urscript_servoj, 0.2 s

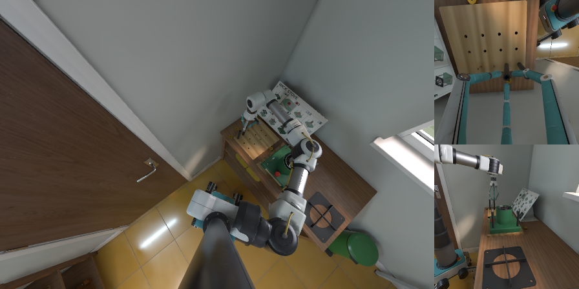R joints 81 13 -87 64 -98 86 115, 600 36 148, 0 0 -100, -44 90 1, 29, tips 0 -21 199, 18 10 199, -18 11 199. Torso joints 438. Base. Camera 36 18 1137, 34 15 -93, 39 -92 0
servoj([1.4167, 0.2328, -1.5250, 1.1182, -1.7140, 1.5094, 2.0001])
rq_move(213)
set_thumb([0.000, -0.021, 0.199])
set_index([0.018, 0.010, 0.199])
set_middle([-0.018, 0.011, 0.199])
set_torso([0.438])
set_base([0.000, 0.000, 0.0000])

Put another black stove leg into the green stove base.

servoj([1.3907, 0.2281, -1.5352, 1.1062, -1.7301, 1.4815, 1.9960])
set_base([0.000, 0.000, 0.0001])
